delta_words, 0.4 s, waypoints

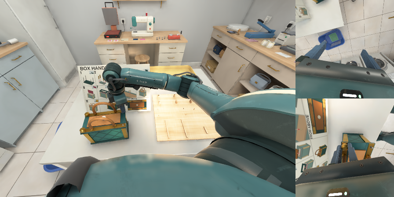R -129 426 341, 0 100 0, 42 0 -91, 20. L -547 150 125, 0 100 0, -39 0 -92, 110. Base. Head -29 46. Camera 576, 0 72 70, 100 0 0

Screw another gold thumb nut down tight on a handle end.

R left 1 cw 1 open 15 L right 0 B500500500 E501500
